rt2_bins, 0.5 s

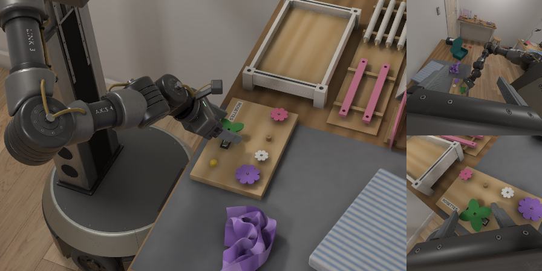R 474 -193 861, 48 47 -74, 70 -71 0, 74. L 453 -2 1402, -4 -89 -45, -100 6 -2, 110. Camera 888 -1158 1994, -30 60 -74, 92 39 -5

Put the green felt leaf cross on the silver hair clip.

0 128 128 120 128 128 128 107 128 128 128 128 128 128 0
